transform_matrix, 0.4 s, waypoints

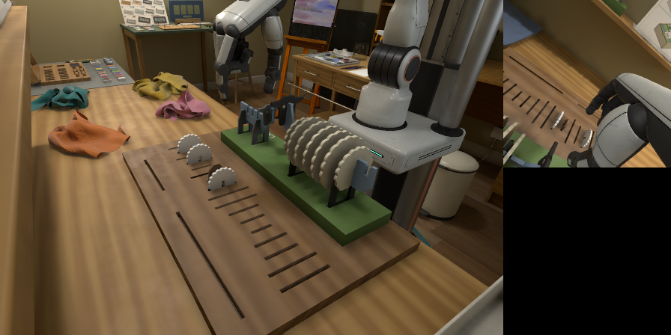R 597 57 218, 0 0 -100, 100 2 0, 52, tips 21 16 177, 22 117 178, 9 61 105, -14 58 94, -30 55 85. Camera 912 583 405, -45 -72 -52, -86 52 3
matrix: -0.016 1.000 -0.004 0.597 1.000 0.016 -0.003 0.057 -0.003 -0.004 -1.000 0.218; gripper: 0.052; thumb: 0.021 0.016 0.177; index: 0.022 0.117 0.178; middle: 0.009 0.061 0.105; ring: -0.014 0.058 0.094; little: -0.030 0.055 0.085

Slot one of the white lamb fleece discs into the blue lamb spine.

matrix: -0.019 1.000 -0.001 0.659 1.000 0.019 -0.002 0.080 -0.002 -0.002 -1.000 0.166; gripper: 0.053; index: 0.021 0.117 0.178; middle: 0.009 0.062 0.105; little: -0.030 0.055 0.084
